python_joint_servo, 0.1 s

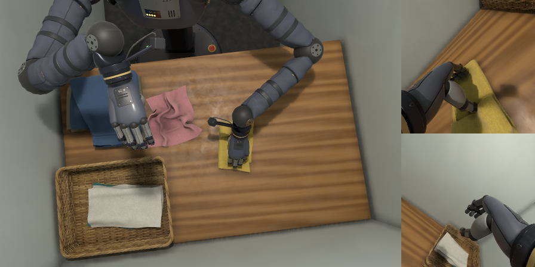R joints 99 16 -50 105 46 -99 53, 537 6 482, 48 14 -87, 83 25 50, 40, tips 15 19 124, 21 74 126, 4 74 126, -12 75 122, -27 76 109. L joints 52 57 -65 109 40 -65 53, 556 257 20, 0 0 -100, -100 2 0, 84, tips 15 3 124, 21 -97 125, 4 -96 125, -13 -93 122, -28 -93 108. Torso joints 641. Base. Camera 604 134 1169, -10 0 -100, -2 100 0
right.servo_j([1.730, 0.286, -0.874, 1.830, 0.809, -1.721, 0.923])
right.gripper.move(0.040)
right.move_thumb(0.015, 0.019, 0.124)
right.move_index(0.021, 0.074, 0.126)
right.move_middle(0.004, 0.074, 0.126)
right.move_ring(-0.012, 0.075, 0.122)
right.move_little(-0.027, 0.076, 0.109)
left.servo_j([0.912, 0.988, -1.138, 1.895, 0.698, -1.133, 0.930])
left.gripper.move(0.084)
left.move_thumb(0.015, 0.003, 0.124)
left.move_index(0.021, -0.097, 0.125)
left.move_middle(0.004, -0.096, 0.125)
left.move_ring(-0.013, -0.093, 0.122)
left.move_little(-0.028, -0.093, 0.108)
torso.move(0.641)
base.move(0.000, 0.000, 0.000)

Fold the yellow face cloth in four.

right.servo_j([1.729, 0.286, -0.874, 1.828, 0.809, -1.719, 0.922])
right.move_thumb(0.015, 0.019, 0.125)
right.move_middle(0.004, 0.075, 0.126)
left.servo_j([0.915, 0.979, -1.138, 1.880, 0.702, -1.131, 0.923])
left.gripper.move(0.094)
left.move_thumb(0.015, 0.007, 0.124)
left.move_index(0.021, -0.102, 0.125)
left.move_middle(0.004, -0.102, 0.126)
left.move_ring(-0.013, -0.097, 0.122)
left.move_little(-0.028, -0.097, 0.107)
base.move(0.000, 0.000, 0.001)
